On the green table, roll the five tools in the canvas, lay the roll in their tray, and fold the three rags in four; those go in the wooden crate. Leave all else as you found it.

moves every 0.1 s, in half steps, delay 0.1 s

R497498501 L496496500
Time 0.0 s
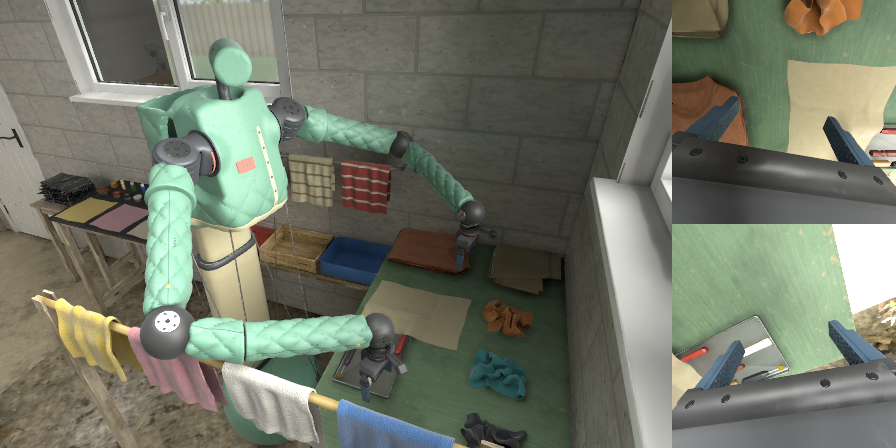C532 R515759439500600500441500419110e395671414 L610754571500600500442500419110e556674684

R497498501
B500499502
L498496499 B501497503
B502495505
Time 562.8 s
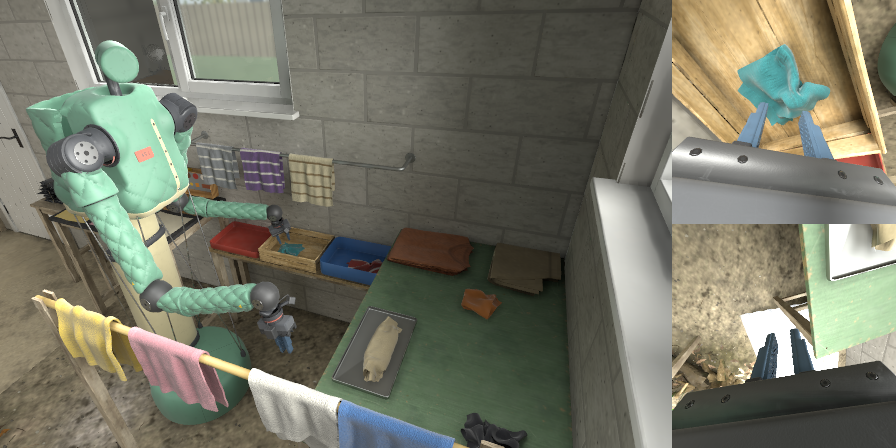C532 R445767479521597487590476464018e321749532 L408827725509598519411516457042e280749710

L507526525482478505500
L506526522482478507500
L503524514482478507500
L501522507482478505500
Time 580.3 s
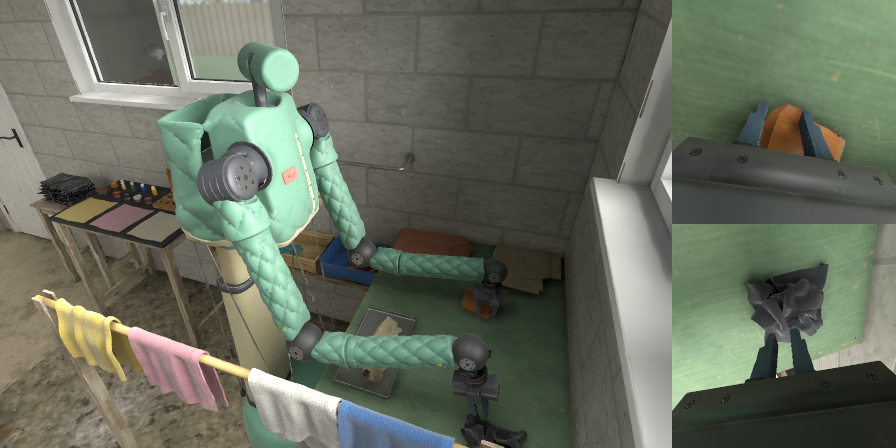C532 R583767420521597487590476463018e459749474 L626797541498600501408498538042e509749587

hold
hold
L499498502500500500495
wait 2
L499498502498500499495
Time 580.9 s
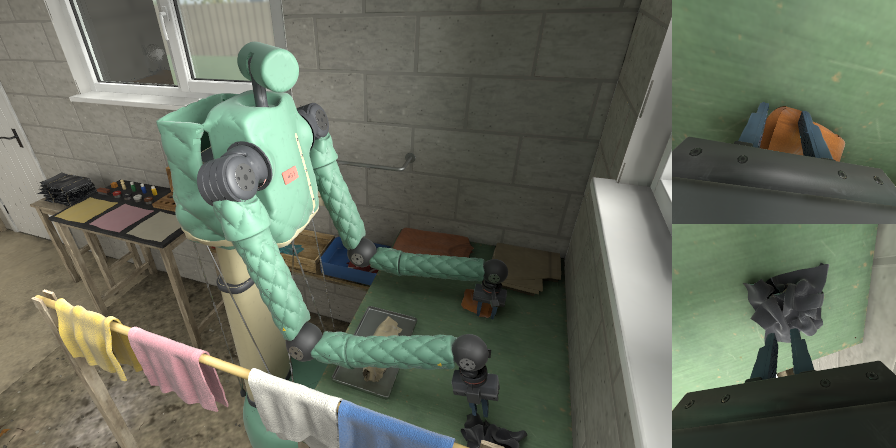C532 R583767420521597487590476463018e459749474 L626797541498600501407498538037e509748587

hold
L497496501500500500495
hold
L499496502500500500495
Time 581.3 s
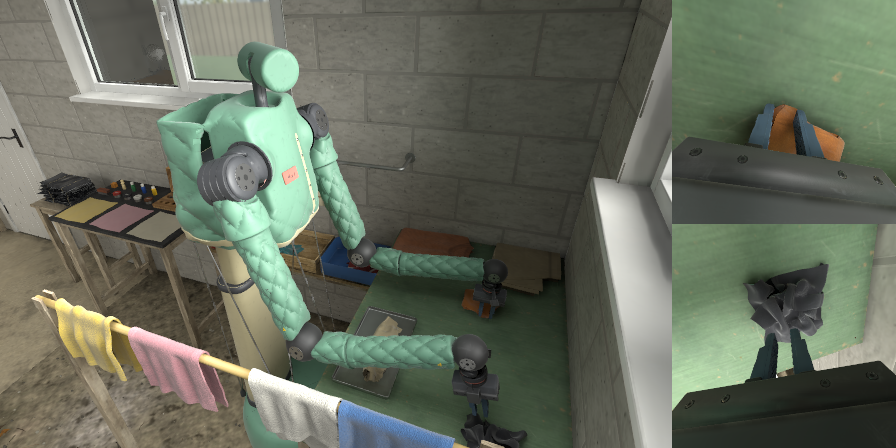C532 R583767420521597487590476463018e459749474 L626797541498600500407498538027e509749587

hold
L499498502500500500495
hold
L497498501500500500495
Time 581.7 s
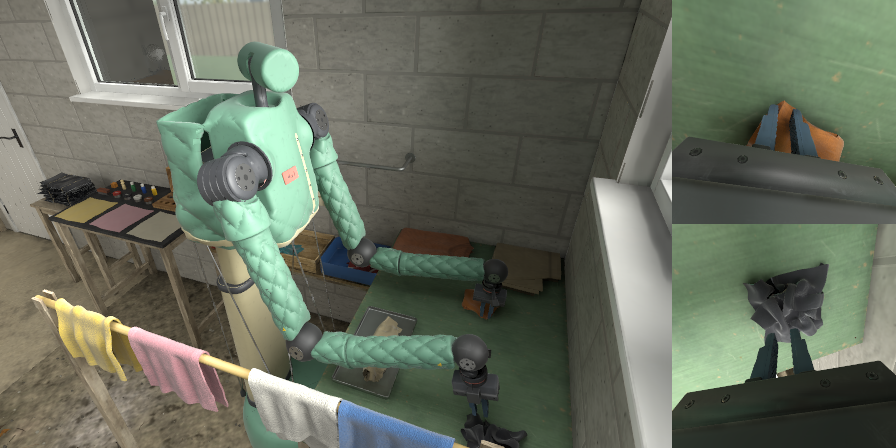C532 R583767420521597487590476463018e459749474 L626797541498600501407498538017e509748587

hold
L499496502500500500497
hold
L498498504498500499497
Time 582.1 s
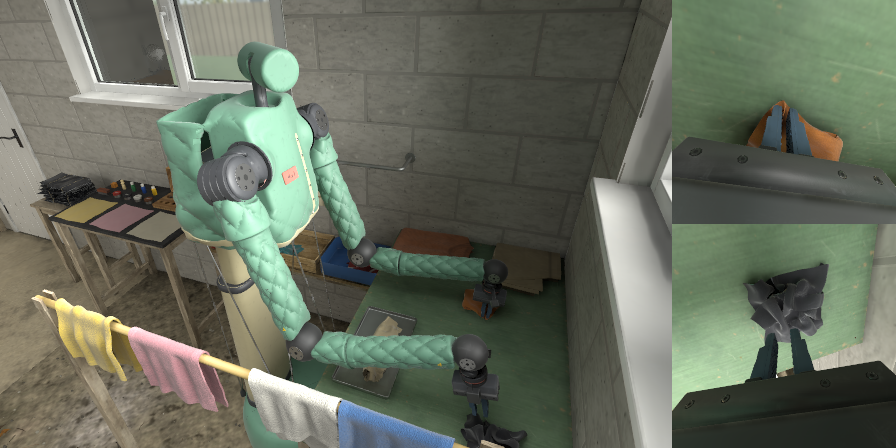C532 R583767420521597487590476463018e459749474 L626797540498600501407498538008e509748587

hold
L499498502500500500497
hold
hold
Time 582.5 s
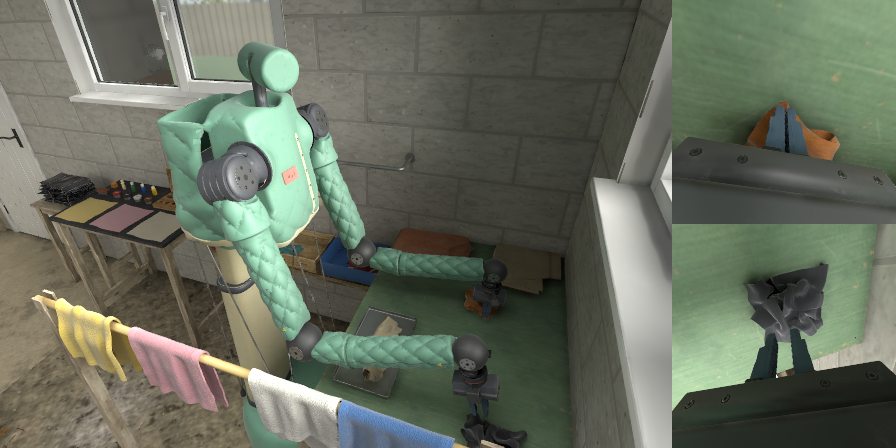C532 R583767420521597487590476463018e459749474 L626797541498600500407498538002e509748587

L498498504500500500505
hold
hold
L497496501
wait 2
L499498502
hold
L499496502
L497488503
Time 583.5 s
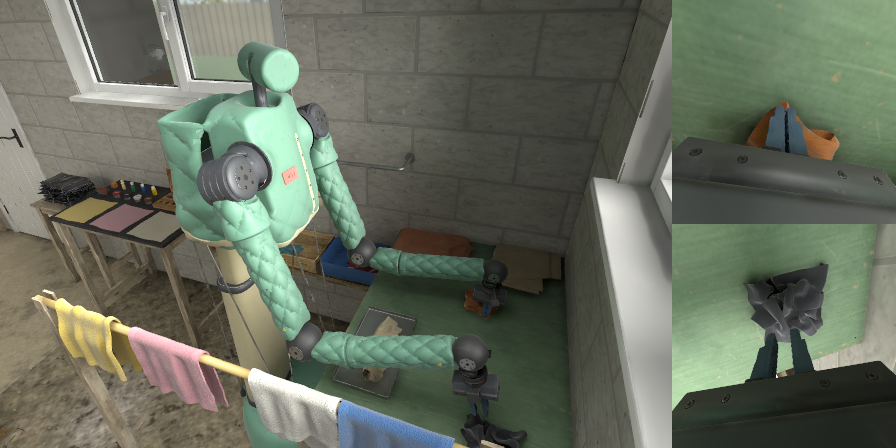C532 R583767420521597487590476463018e459749474 L626797541498600501407498538002e509748587

L497476503499500497500
L494470504
L491470507
L488468508
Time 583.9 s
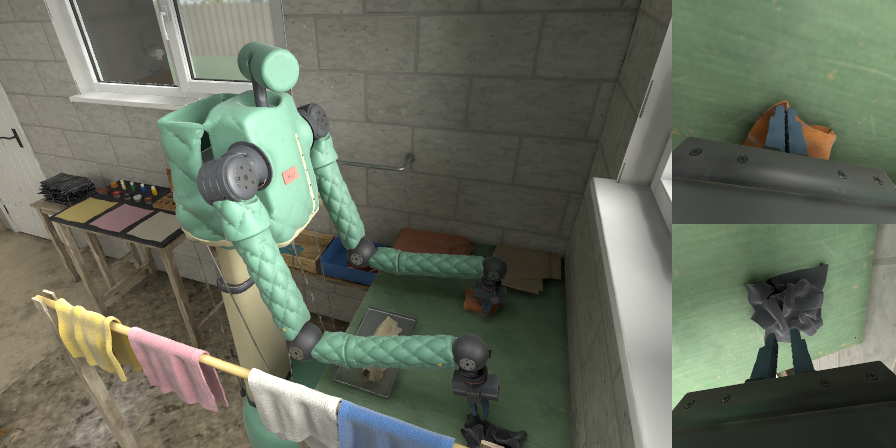C532 R584767420521597487590476463018e459749474 L625794541499600500407499538002e508749588

L488468508499500497500
L488466508498500495500
L484466511497500492500e487504499
L481464514497500492500
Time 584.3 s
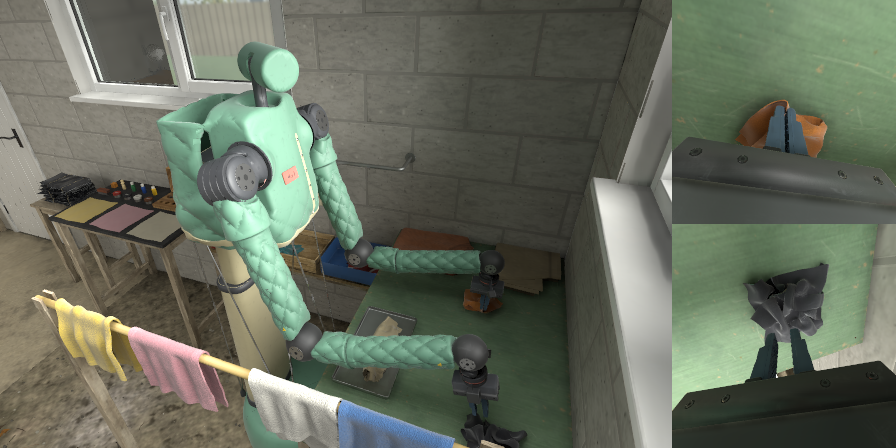C532 R583767420521597487590476463018e459749474 L623788542501600500407501538002e505750589

L478462517497500492500
L475462518495500491500
L472464520495500491500
L472466520495500491500
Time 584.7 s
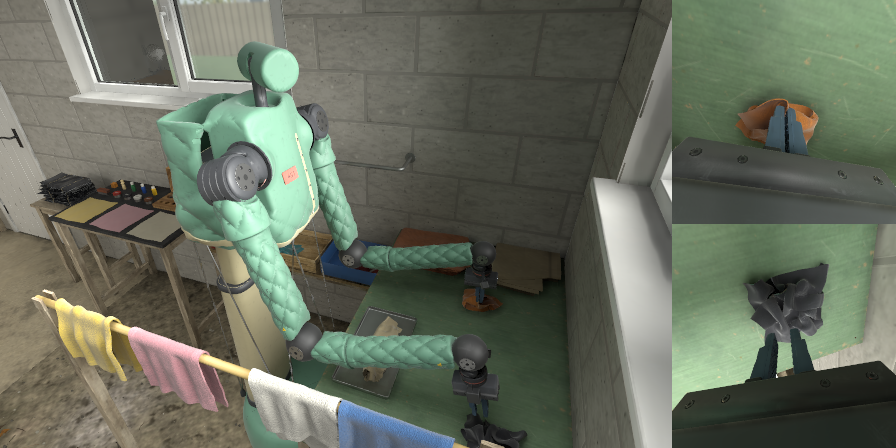C532 R583767420521597487590476463018e459749474 L618779545508600496408509538002e497753592

L473470521498500490500
L474472519498500490500
L472476520496500489500e468508508
L470476520494500489500
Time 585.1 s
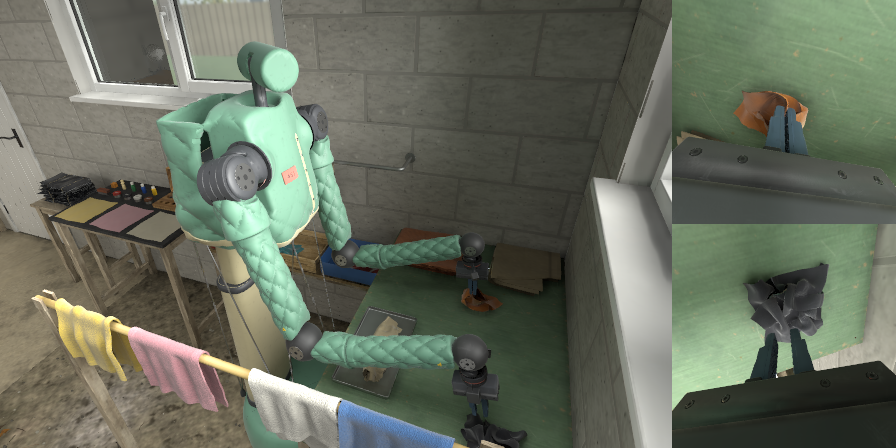C532 R583767420521597487590476463018e460749474 L613773549515599494409516538002e489756595

L467478521496500489500
L467478521496500489500
L467480521496500489500
L466484523494500489500
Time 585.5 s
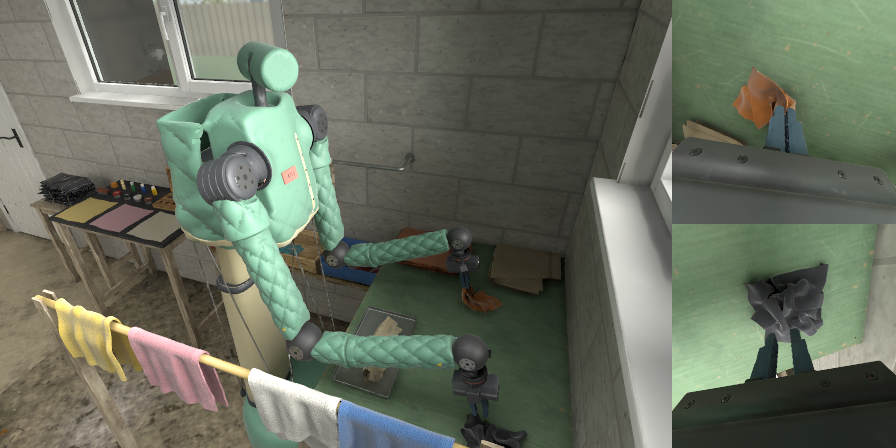C532 R583767420521597487590476463018e460749474 L606769553522597491410524537002e480758599

L467484521494500489500
L478490515497500492500
hold
L499498502
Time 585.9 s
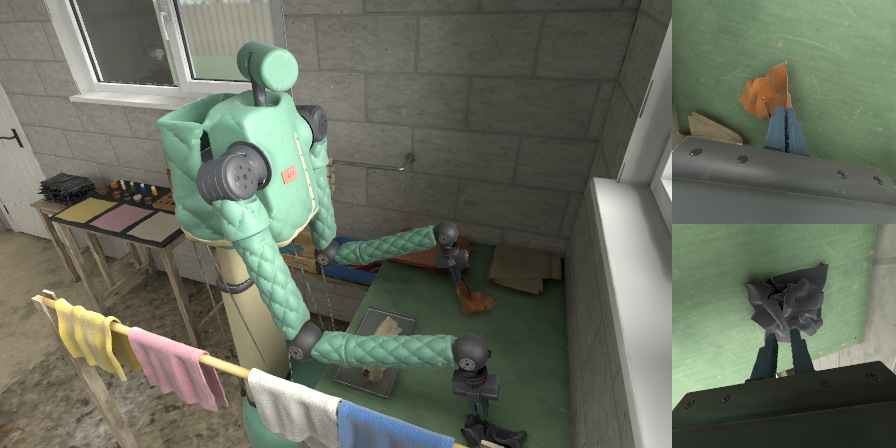C532 R583767420521597487590476463018e460749474 L601767556528595488412531536002e473759602

hold
hold
hold
L505468498498500495500e514498487
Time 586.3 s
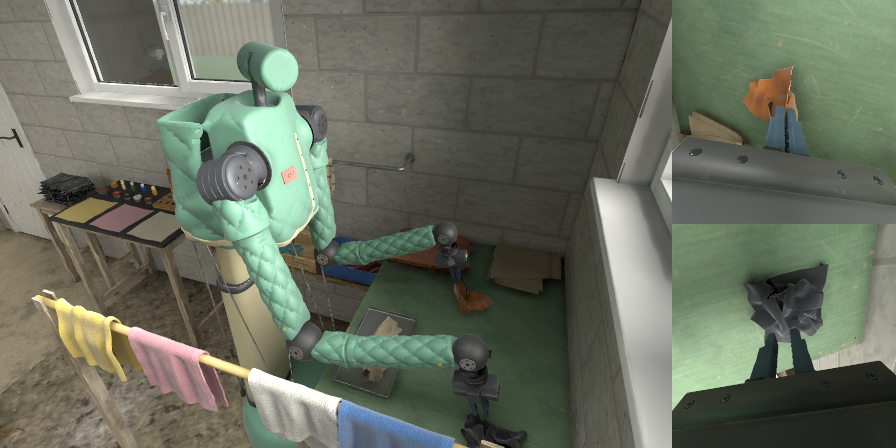C532 R584767420521597487590476463018e460749474 L601767556528595488412531536002e473759602

L514440493496500489500e523496482
L518426488495500487500e530494480
L517430486496500489500e532494481
L518430484496500489500e533492479
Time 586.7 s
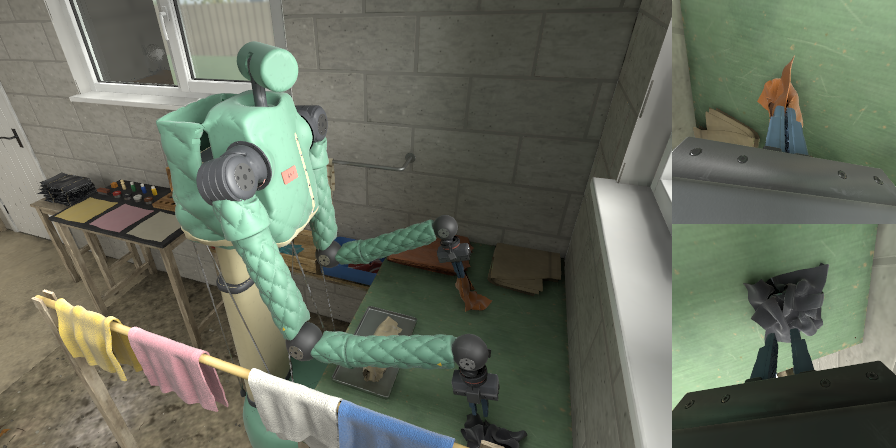C532 R583767420521597487590476463018e460749474 L604756554535593486414538535002e477758599

L519432482495500487500e533492479
L517436481495500487500
L516436478496500489500
L517438477496500489500
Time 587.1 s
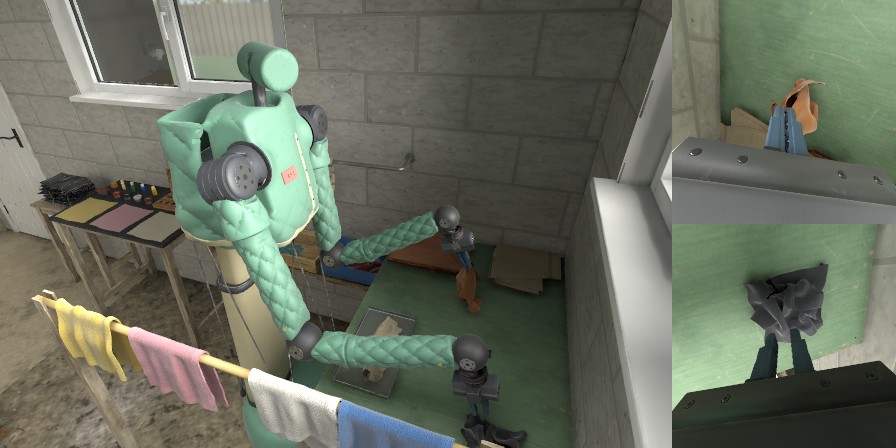C532 R584767420521597487590476463018e460749474 L608744551542589483417545534002e481757596

L516440474496500489500e534488471
L517442470496500489500
L517444466496500489500
L518448462494500489500
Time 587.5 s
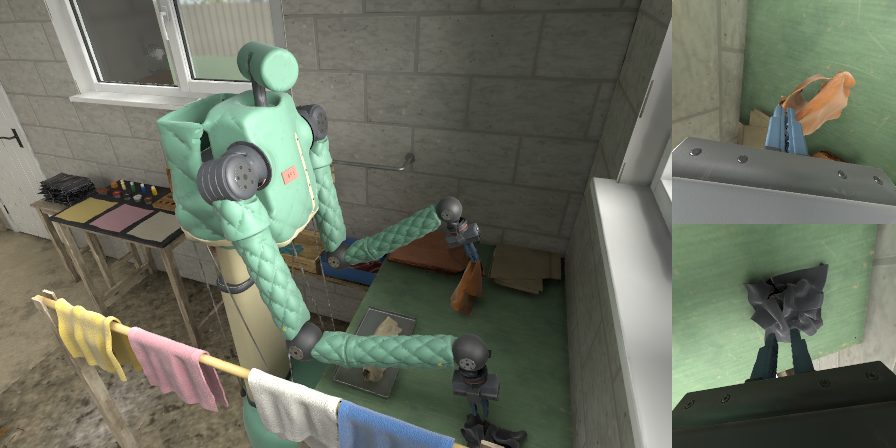C532 R583767420521597487590476463018e460749474 L612731544548585480421552533002e488755591

L519452460494500489500e544488493
L522458455495500491500e557488509
L524460449497500492500e556484496
L526466439497500492500
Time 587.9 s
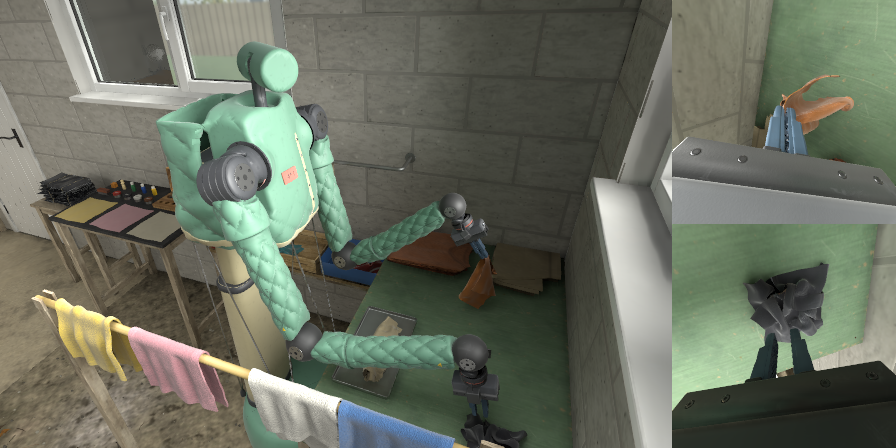C532 R583767420521597487590476463018e460749474 L616721534554581478425559531002e497753590

L528468429495500491500
L531472422495500491500
L529474423497500492500
L519482451
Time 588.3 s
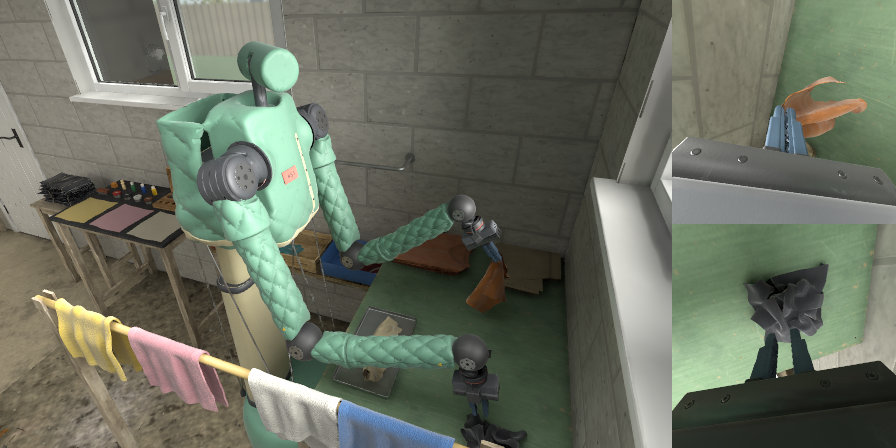C532 R583767420521597487590476463018e460749474 L623716519558577476428563529002e504749581

L506492485
hold
hold
hold
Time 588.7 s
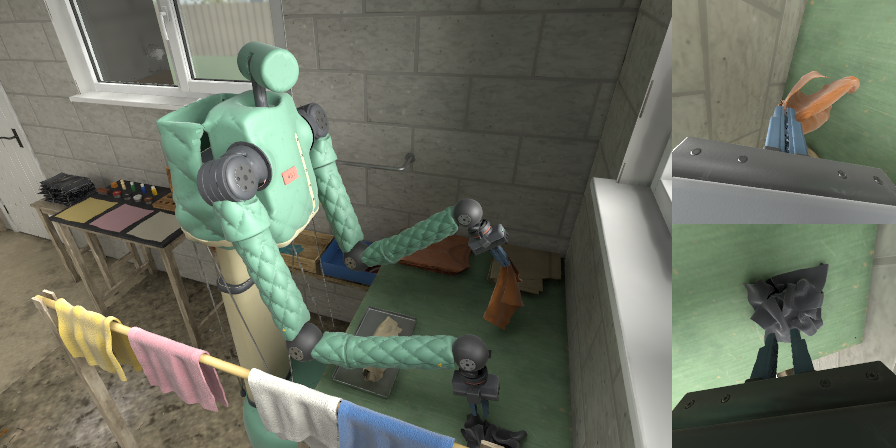C532 R584767420521597487590476463018e459749474 L624715514560577476429564529002e505748580

hold
hold
L469496502e492506508
L438496502e489514536
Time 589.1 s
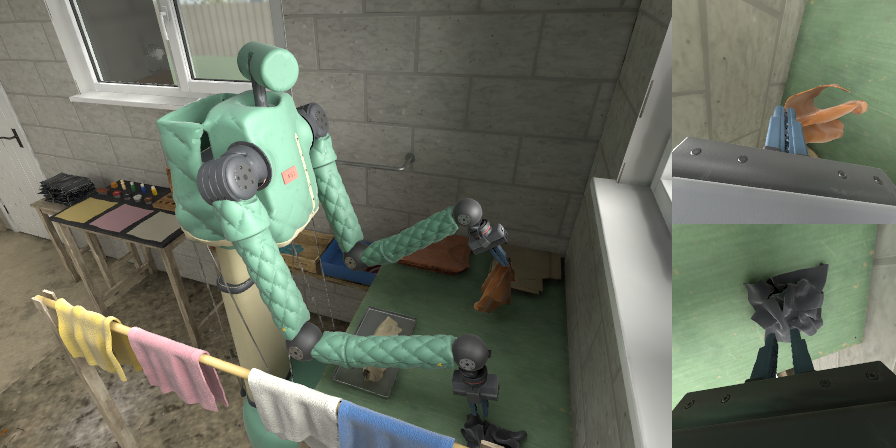C532 R583767420521597487590476463018e459749474 L624715515560577476429564529002e505748580

L424498504e481518540
L429498504
L432498501
L436498501
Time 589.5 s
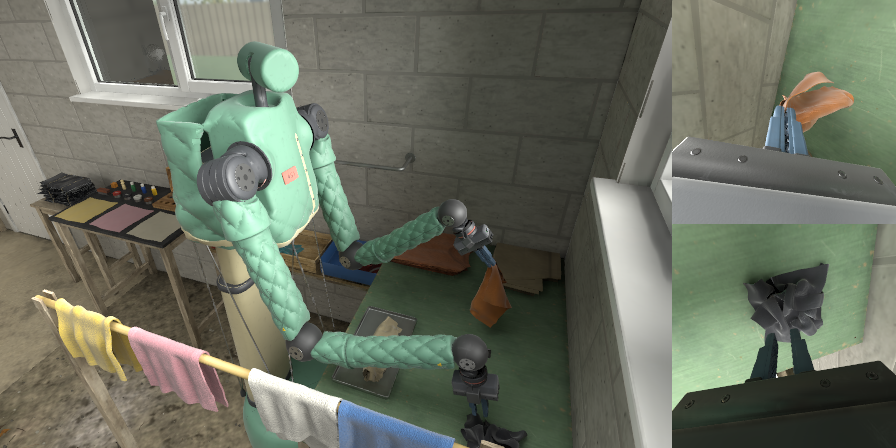C532 R583767420521597487590476463018e459749474 L611714515560576476429565529002e499752586

L442498503
L444498504
L445500507e467508501
L444502509e465506500
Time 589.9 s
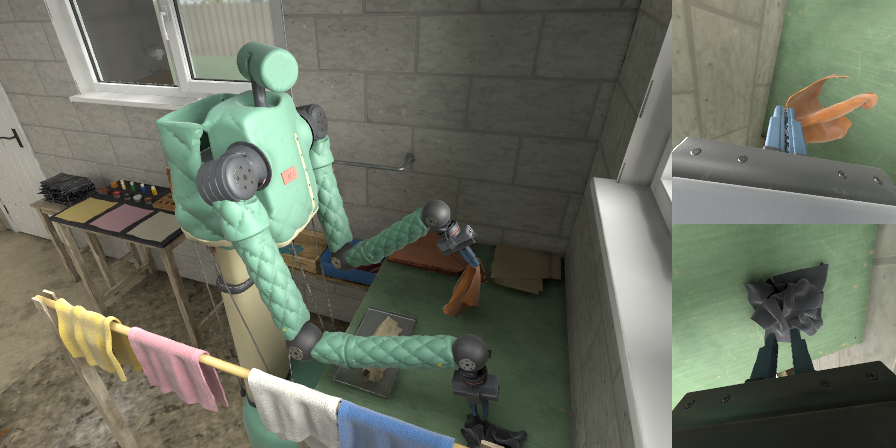C532 R583767420521597487590476463018e460749474 L599714514560577476429564529002e491754588

L445504507501500503500e466506503
L447506506e470504504
L451510507501500503500
L458514506
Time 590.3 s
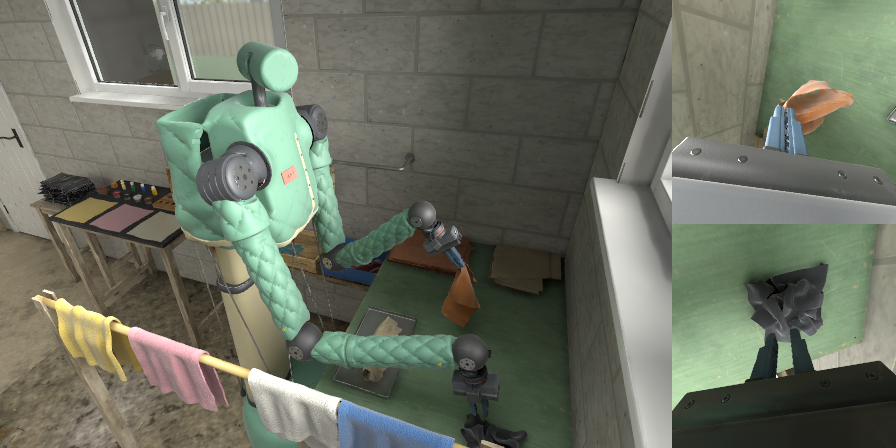C532 R583767420521597487590476463018e460749474 L588716516559577476428563529002e482756590

L469514506501500503500
L480516507500500504500
L492522503501500507500
L503530499503500508500
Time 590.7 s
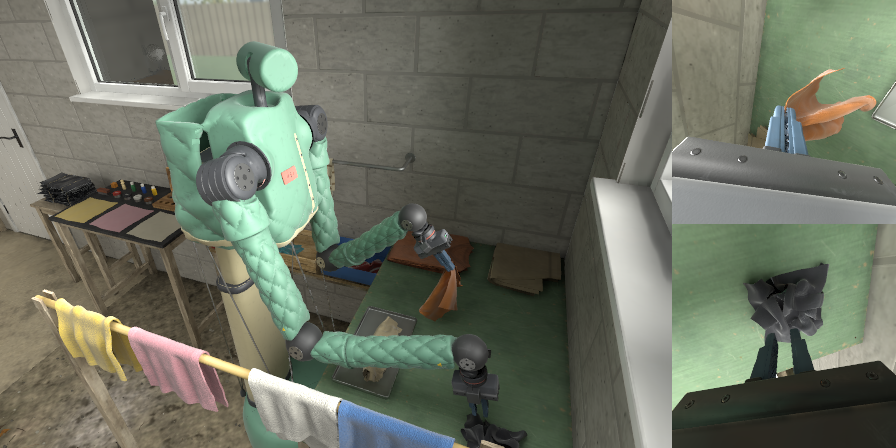C532 R583767420521597487590476463018e460749474 L581720516557579477427561530002e476757592

L512538497504500511500
L519544495504500511500e528498506
L522546494504500511500e532498507
L523544492502500510500
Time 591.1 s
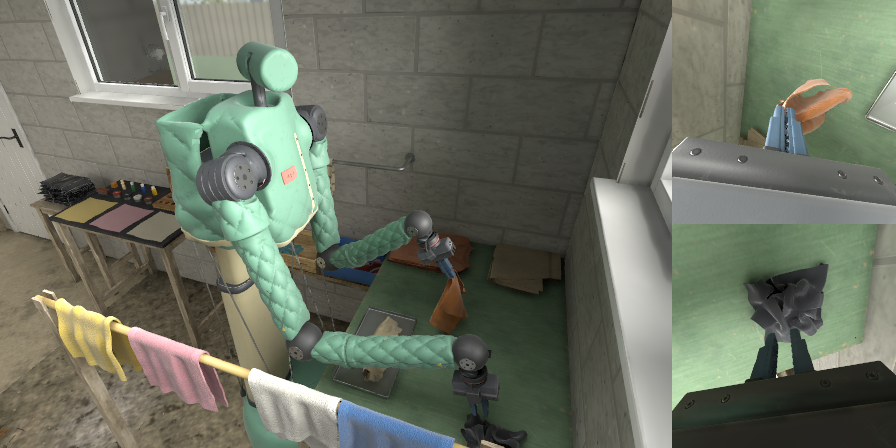C532 R583767420521597487590476463018e460749474 L583727515551583479423555531002e478757592

L524540491502502510500
L525534491503502508500
L527530492504500506500
L530530491502500505500e539492500
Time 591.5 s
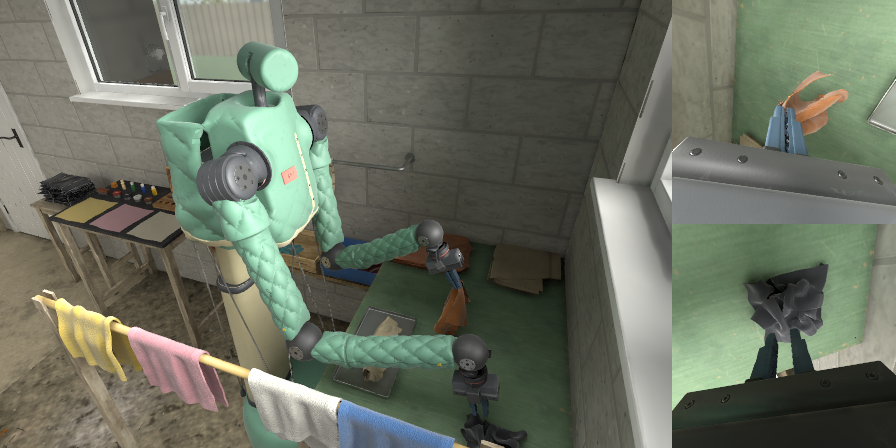C532 R583767420521597487590476463018e460749474 L589737513545587481419549533002e483756592

L533530490502500505500e545492502
L532528492501500507500
L518516495
L504504500
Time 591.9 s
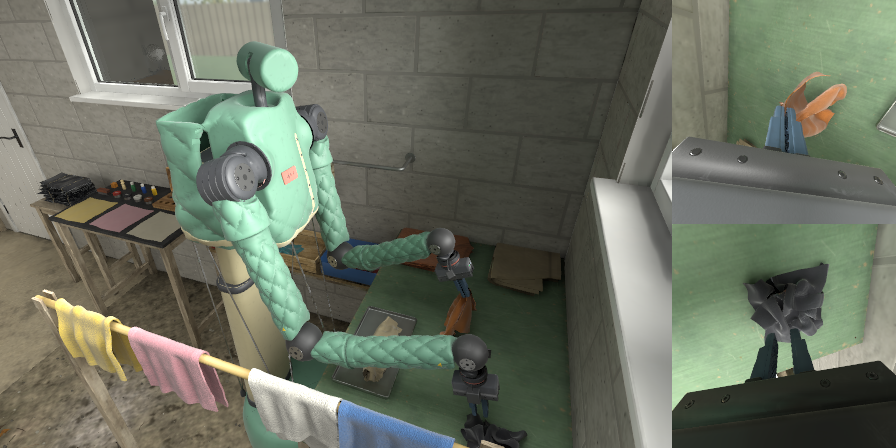C532 R584767420521597487590476463018e460749474 L596744510541590483417544534002e489755592

L497498501
hold
hold
hold
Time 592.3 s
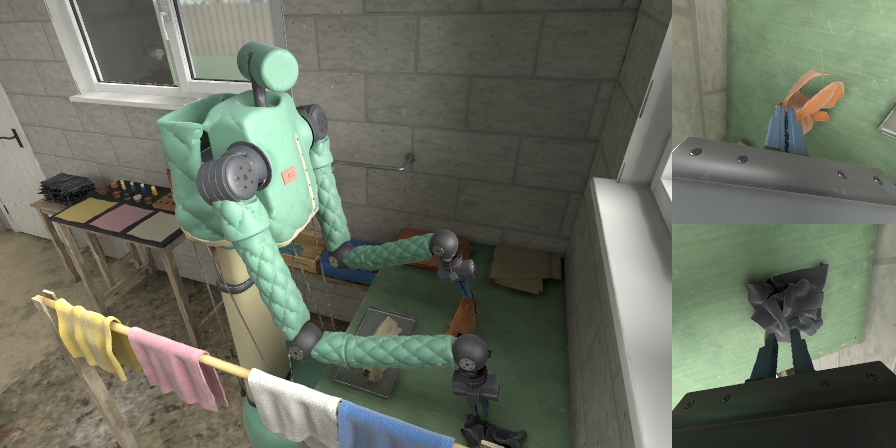C532 R583767420521597487590476463018e460749474 L596744510541590483417544534002e489755592

L514510497501500503500
L528524490504500506500
L536530487503500508500
L536528487501500507500
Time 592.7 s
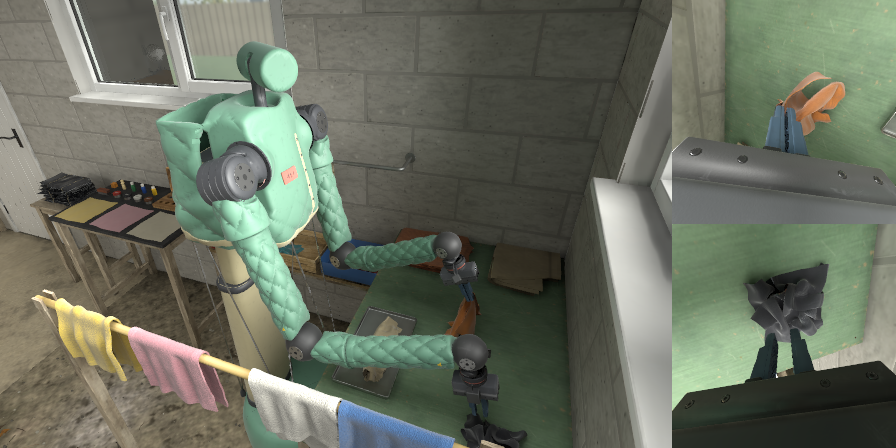C532 R583767420521597487590476463018e460749474 L600748508538591484416541535002e493754590

L533528490501500507500
L533526490502500505500
L531528489502500505500
L532528487504500506500
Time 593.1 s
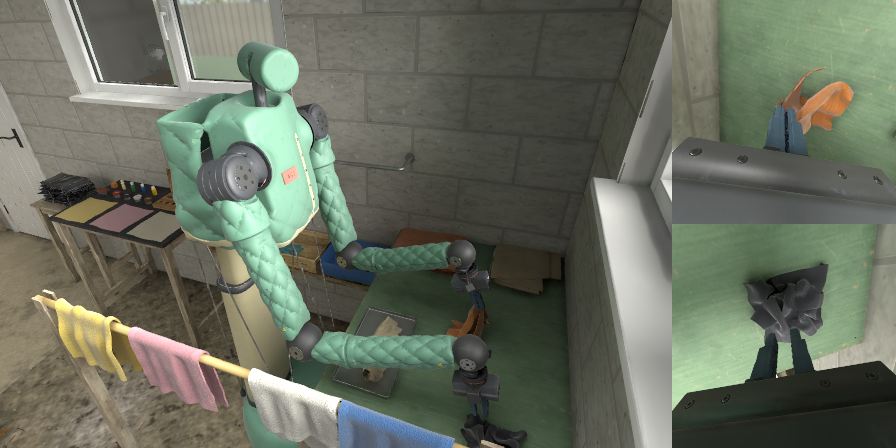C532 R583767420521597487590476463018e460749474 L607754505534593486414537535002e499752587

L533528488503500508500
L535528489501500507500e536480472
L533528488502500505500
L533528488502500505500
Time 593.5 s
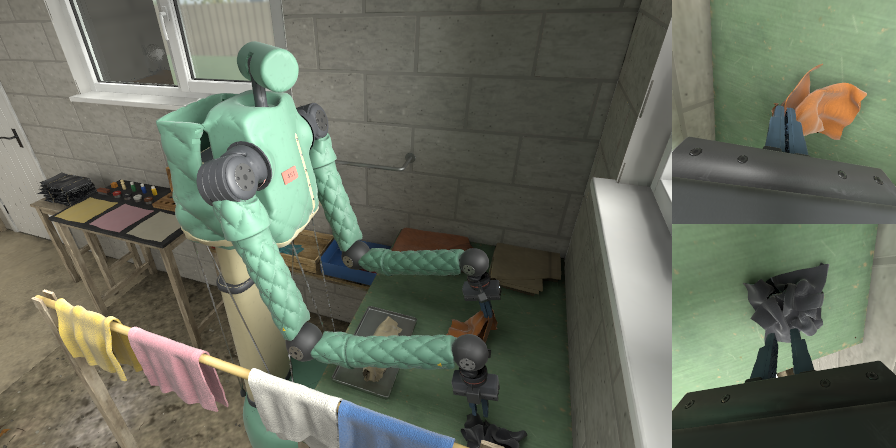C532 R584767420521597487590476463018e460749474 L615761502529595488412531536002e505749583

L533526490502500505500
L533526490501500507500
L535530489503500508500
L536530487504500506500
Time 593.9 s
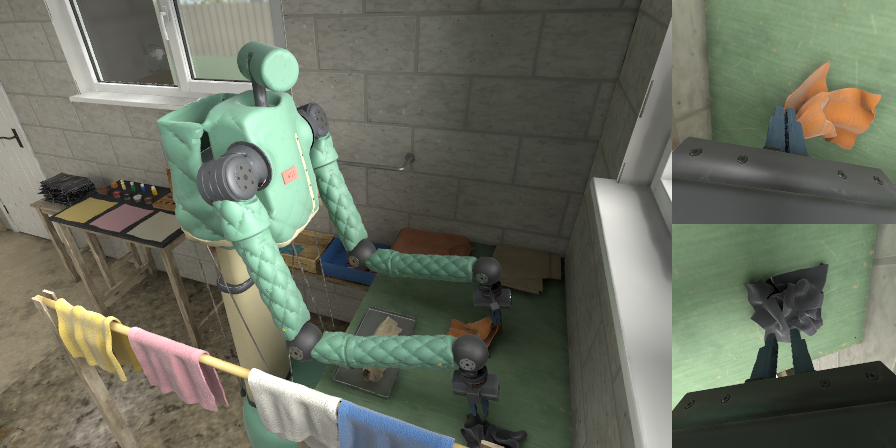C532 R583767420521597487590476463018e459749474 L622767499524596490411527536002e512745579

L536530487502500505500
L535530489501500507500
L535530489503500508500
L534530486503500508500
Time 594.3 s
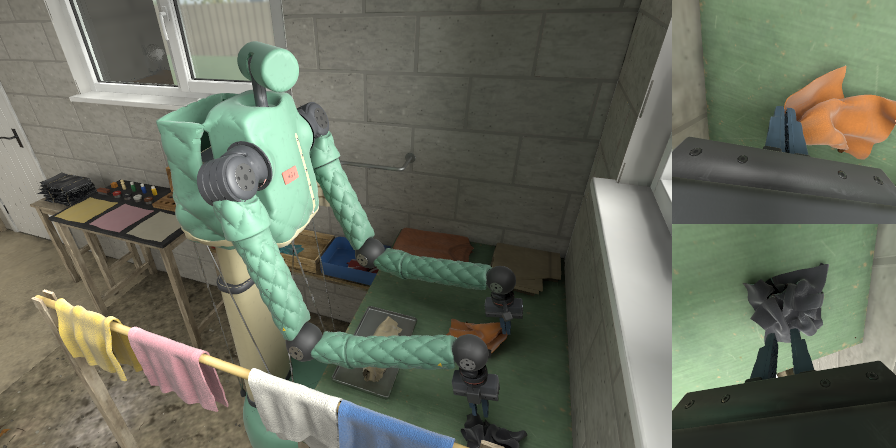C532 R584767420521597487590476463018e459749474 L629774497520598492410522537002e517742577

L534530486501500507500
L536532487501500507500
L538532488503500508500
L539532486503500508500
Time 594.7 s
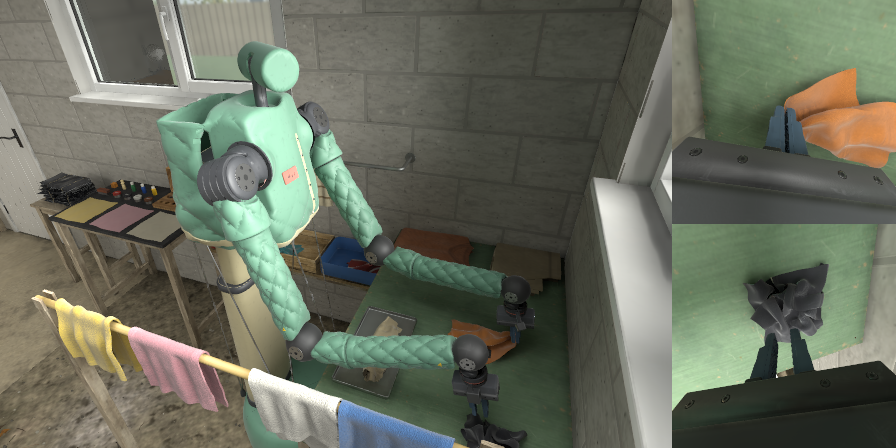C532 R583767420521597487590476463018e459749474 L637782493514599494409515537002e528733571

L537532485503500508500
L533530488501500507500
L520516493
L506504501
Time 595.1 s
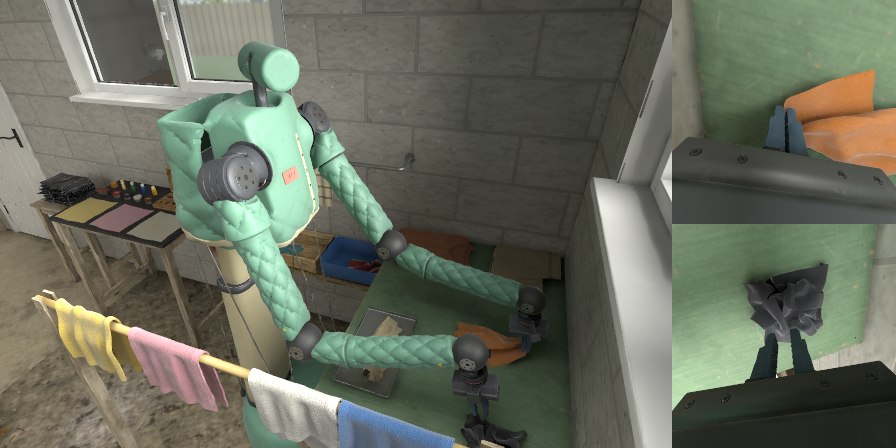C532 R584767420521597487590476463018e459749474 L644789490508600496408509538002e536726567

hold
hold
hold
hold
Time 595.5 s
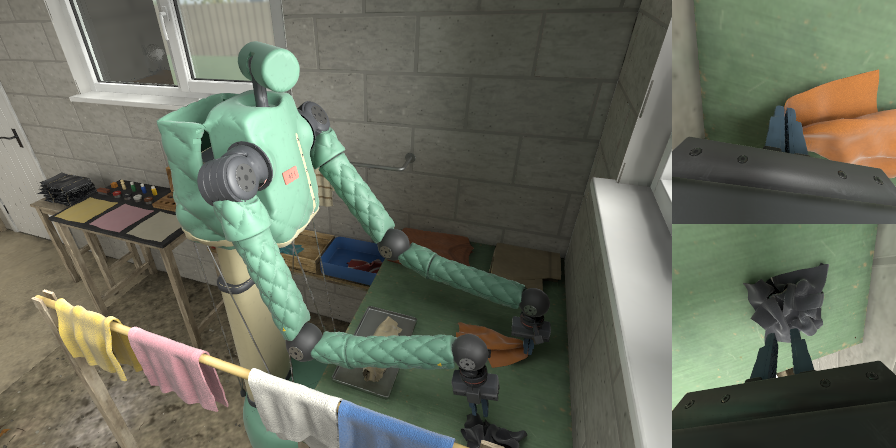C532 R583767420521597487590476463018e459749474 L645790490508600496408509538002e537725566

L499496502
hold
hold
hold
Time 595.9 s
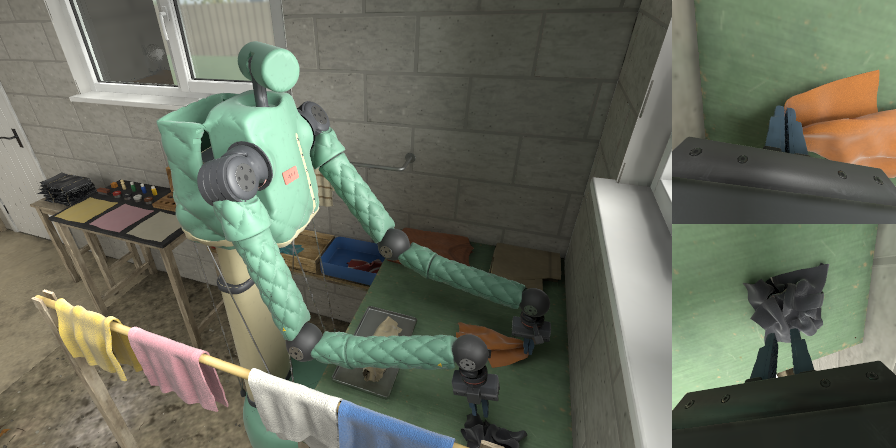C532 R584767420521597487590476463018e459749474 L645790489508600496408509538002e537725566

L501494503500500500538
L504492500
L504490500
L502488501
L500480504
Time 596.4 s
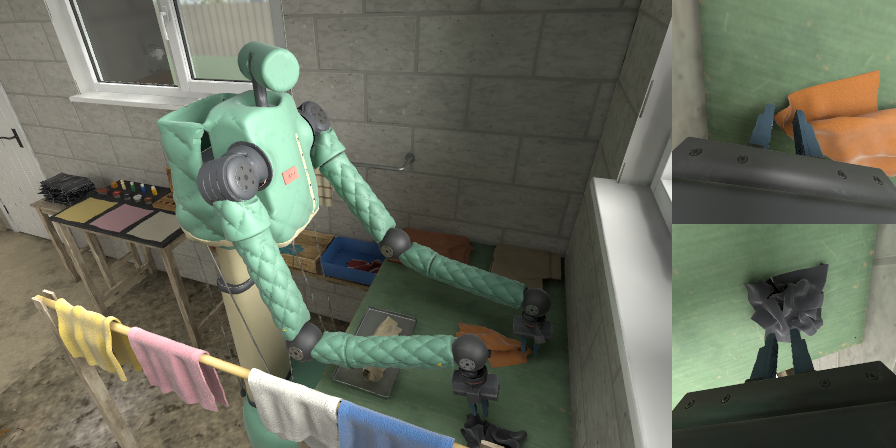C532 R583767420521597487590476463018e459749474 L646789489508600496408509538036e538724566

L498470506499500497500
L494460508e501496494
L492452509499500497500
L492450509499500497500
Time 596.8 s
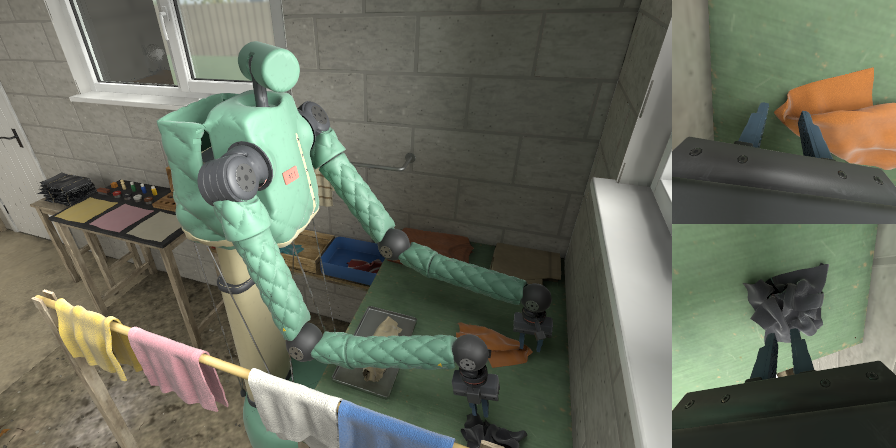C532 R583767420521597487590476463018e459749474 L646783490509599496408510538040e536726566

L490452513500500496500
L487460516498500495500
L482466516498500495500
L476468520498500495500
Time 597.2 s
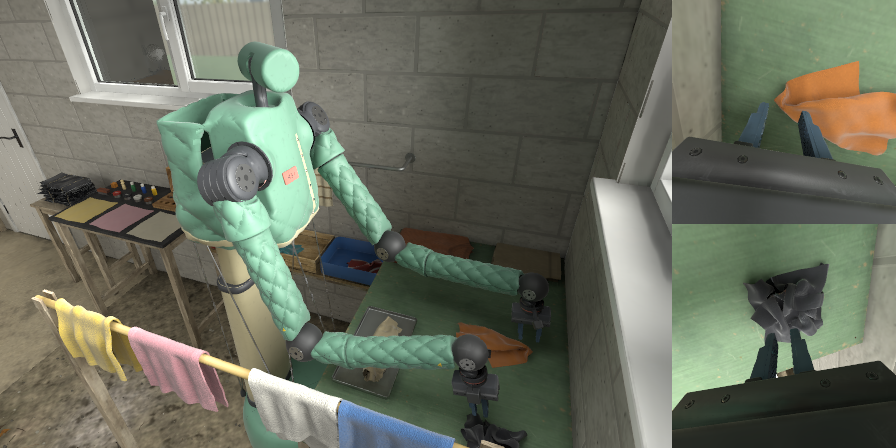C532 R583767420521597487590476463018e459749474 L644775492512599495408513538040e533729568

L468468523498500495500
L461470531498500495500
L455470533498500495500
L450470540498500495500
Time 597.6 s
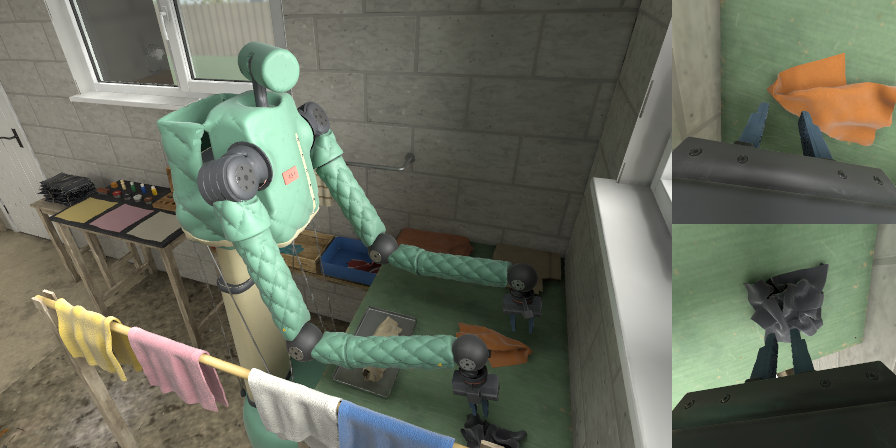C532 R583767420521597487590476463018e459749474 L638769496516598493409517537040e527735573

L445472542498500495500e458530526
L439476546498500495500e451532527
L431478549498500495500
L428478552498500495500
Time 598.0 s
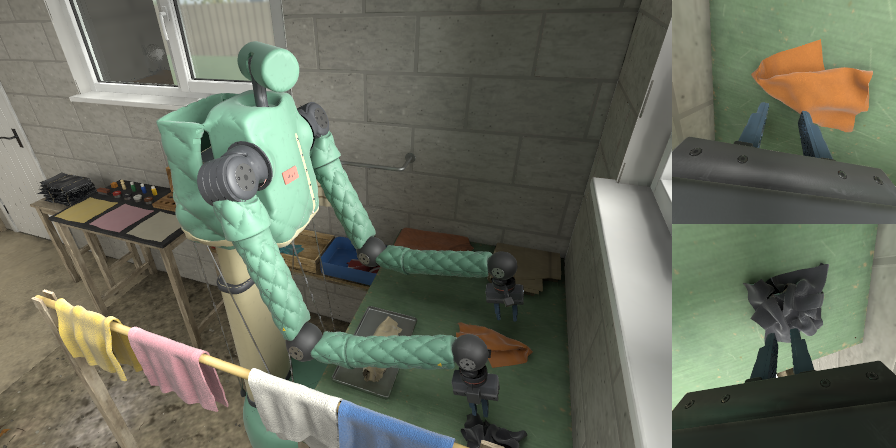C532 R583767420521597487590476463018e459749474 L627763504520598492410522537040e516743580

L424480555498500495500
L418482558498500495500
L422484556497500497500e438528539
L447490538
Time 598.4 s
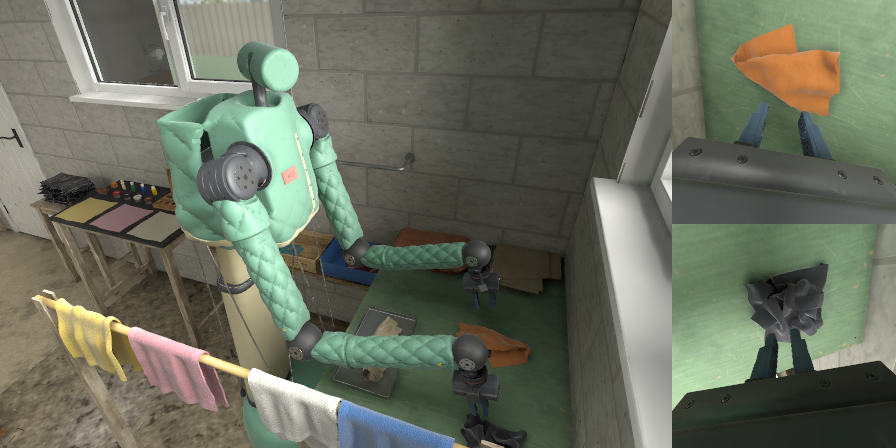C532 R583767420521597487590476463018e459749474 L609759517525596490411527537040e498753593

L480494515500500500500
L499498502
hold
hold
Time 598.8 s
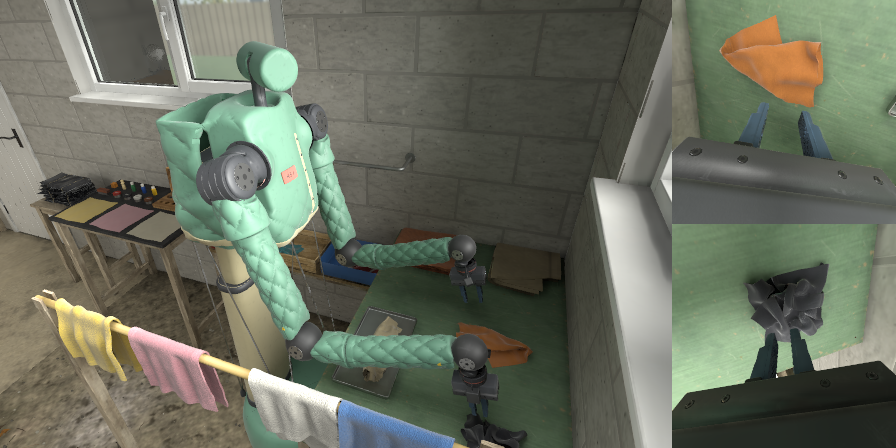C532 R583767420521597487590476463018e460749474 L605758520526596489411528536040e496754594

hold
hold
hold
hold
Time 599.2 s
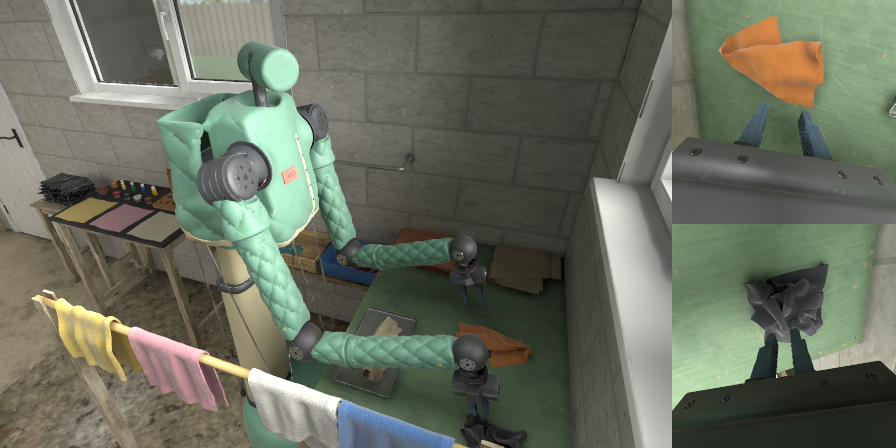C532 R583767420521597487590476463018e459749474 L605758520525596489411527536040e496754594

L498498504
hold
hold
R503498512500498500528 L498504506499486502506
R509500524501496503500 L496512509498474506500
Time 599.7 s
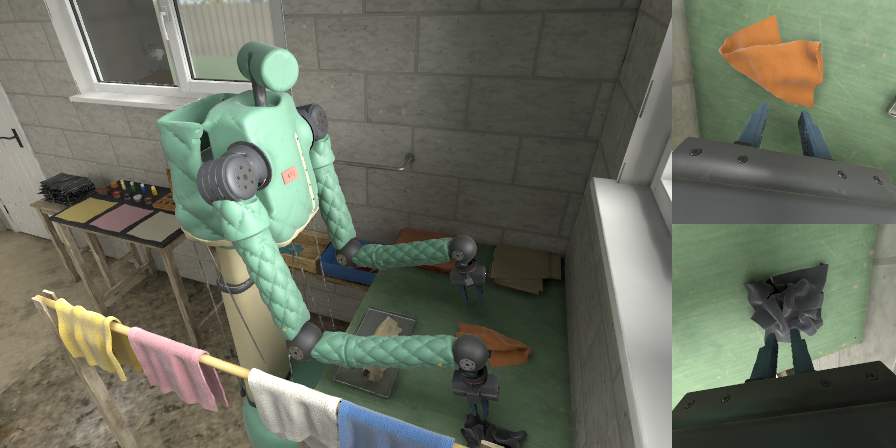C532 R584767420521597487590476463018e460749474 L605758520525596490411527536040e496754594

R513500530501494503500 L496516509495468507500
R513500530501494503500 L497516512496466505500
R512502529501496503500 L497516512498466506500
R512500529501496503500 L496516509497468507500e501496483
